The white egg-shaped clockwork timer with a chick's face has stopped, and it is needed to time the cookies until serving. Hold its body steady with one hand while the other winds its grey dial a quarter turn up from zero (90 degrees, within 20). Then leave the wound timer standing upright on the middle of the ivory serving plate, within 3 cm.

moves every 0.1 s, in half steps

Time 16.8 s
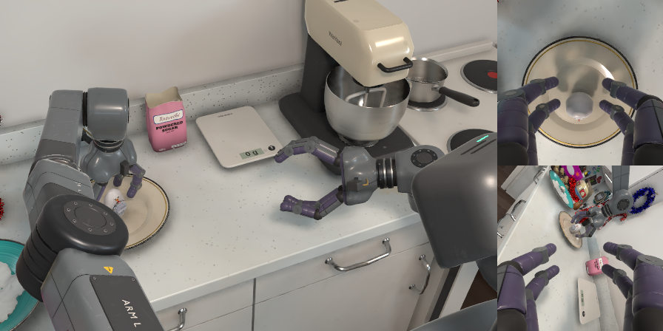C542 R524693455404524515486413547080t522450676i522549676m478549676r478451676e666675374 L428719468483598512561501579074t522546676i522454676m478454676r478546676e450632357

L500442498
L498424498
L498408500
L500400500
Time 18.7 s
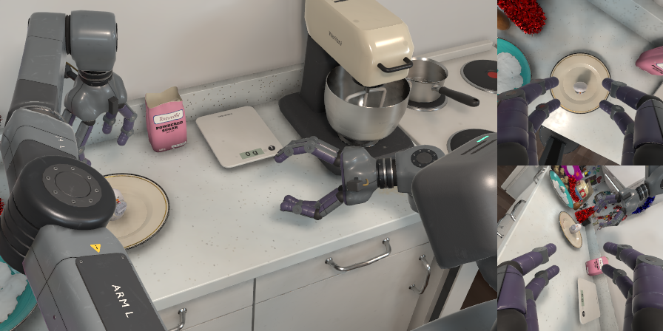C542 R524693455404524515486413547080t522450676i522549676m478549676r478451676e666675374 L428682468483598512561501579074t522546676i522454676m478454676r478546676e449616354

hold
hold
L500498500
hold
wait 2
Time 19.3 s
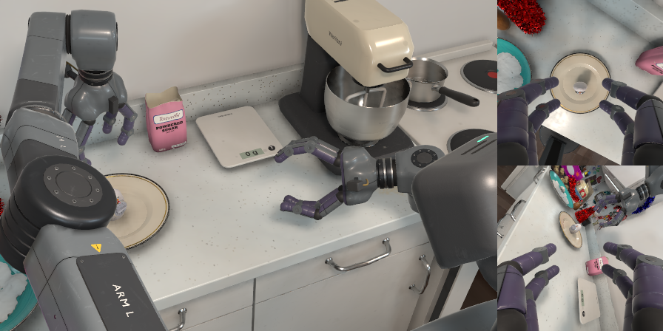C542 R524693455404524515486413547080t522450676i522549676m478549676r478451676e666675374 L428682468483598512561501579074t522546676i522454676m478454676r478546676e449616354

hold
hold
hold
hold
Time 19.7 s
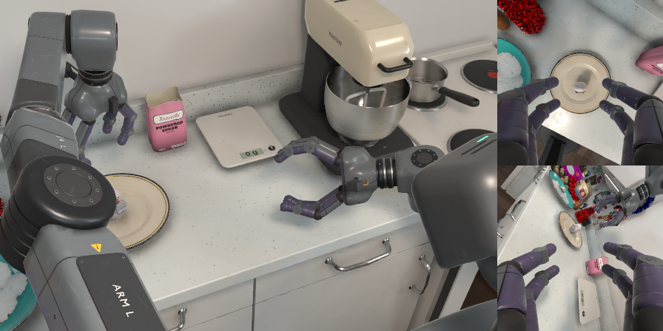C542 R524693455404524515486413547080t522450676i522549676m478549676r478451676e666675374 L428682468483598512561501579074t522546676i522454676m478454676r478546676e449616354

done
